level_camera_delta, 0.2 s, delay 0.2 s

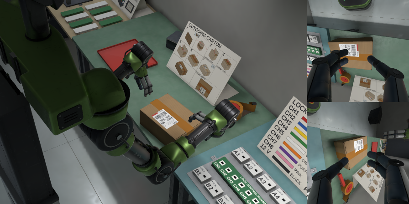R 195 1253 1167, -53 59 61, -39 -80 45, 45, tips 0 -32 146, 12 30 146, -12 30 146. L -28 1255 1395, 19 97 -16, -49 23 84, 45, tips 0 32 145, 12 -31 147, -12 -30 147. Base. Camera 1513, 1 69 72, 100 -1 0

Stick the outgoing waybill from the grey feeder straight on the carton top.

done
